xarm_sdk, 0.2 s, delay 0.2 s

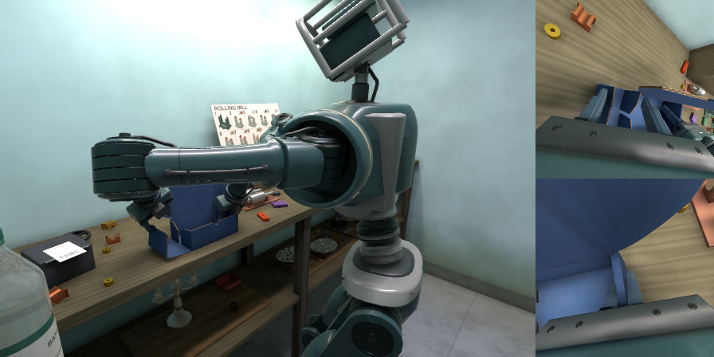R 484 -59 22, 54 -15 -83, -26 -97 0, 9. L 548 163 91, 36 -51 -78, -23 -86 46, 60. Base. Camera -116 735 449, 45 -85 -27, -89 -46 0
right.set_servo_cartesian([484.0, -59.2, 22.1, 179.8, -33.8, -15.1])
right.set_gripper_position(69)
left.set_servo_cartesian([547.9, 162.5, 91.3, 149.8, -25.4, -1.2])
left.set_gripper_position(463)
base.move(0.0, 0.0, 0.0)

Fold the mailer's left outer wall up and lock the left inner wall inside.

right.set_servo_cartesian([485.7, -58.4, 19.1, 180.1, -34.9, -15.5])
right.set_gripper_position(0)
left.set_servo_cartesian([532.9, 113.3, 80.7, 146.2, -29.5, 2.8])
left.set_gripper_position(461)
base.move(-0.1, 0.2, 0.0)
